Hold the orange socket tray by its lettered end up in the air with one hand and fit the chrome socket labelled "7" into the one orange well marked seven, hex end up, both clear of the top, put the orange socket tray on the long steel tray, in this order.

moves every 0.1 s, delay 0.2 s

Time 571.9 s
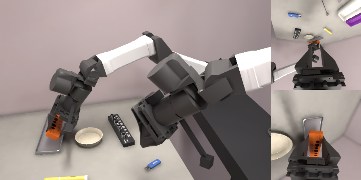C527 R427632431438579506421439489042 L501603381442568544439499421028

R494514504
R495512504
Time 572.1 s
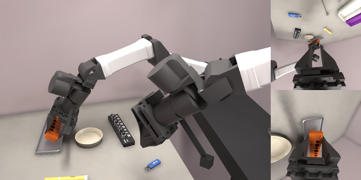C527 R426635431439579507421440488042 L501603381442568544439499421028

R495508503
R495507503
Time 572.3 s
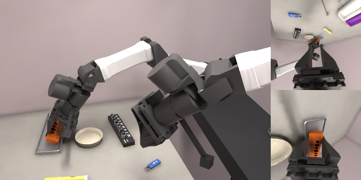C527 R426638432439579508421440488042 L501603381442568544439499421028

R496506504
hold
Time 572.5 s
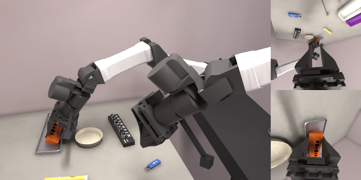C527 R425638432438578508421439488042 L501603381442568544439499421028

R499506503
hold
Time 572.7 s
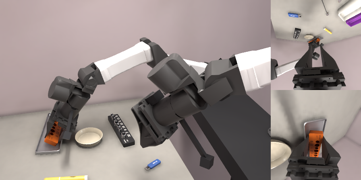C527 R425638432438578508422439488042 L501603381442568544439499421028

hold
hold
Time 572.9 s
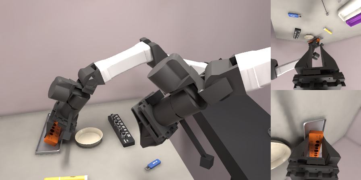C527 R424638432437577508422438488042 L501603381442568544439499421028

hold
R501506503501500499508
hold
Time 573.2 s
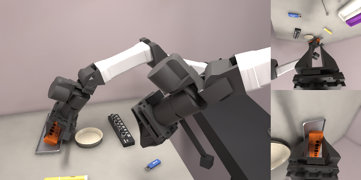C527 R424638432437577508422438488042 L501603381442568544439499421028

R501506503
hold
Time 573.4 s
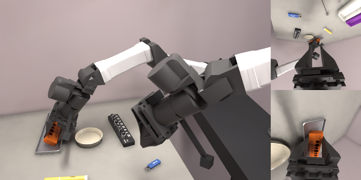C527 R424638432437577508422438488042 L501603381442568544439499421028

R501506503501500499510
R501506503501500499507
hold
